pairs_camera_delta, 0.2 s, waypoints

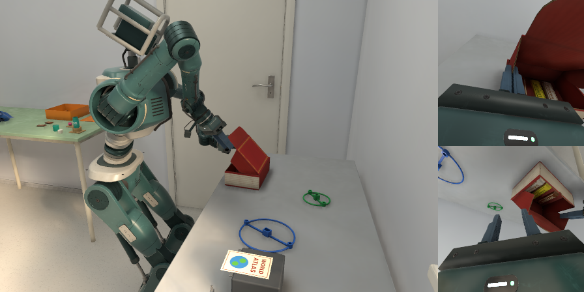R 30 -2 1225, 62 73 28, -39 -3 92, 44. L 127 12 1482, 93 25 -27, -34 32 -88, 2. Base. Camera 611, -1 -94 -34

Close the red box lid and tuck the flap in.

R: position x=+13 y=-25 z=+8 rotation rx=-6.6 ry=-12.8 rz=+5.0 | L: position x=+0 y=+5 z=+6 rotation rx=+1.0 ry=-0.3 rz=+0.3 grip=+3 | base forward=+0 left=+0 turn_left=+0.0
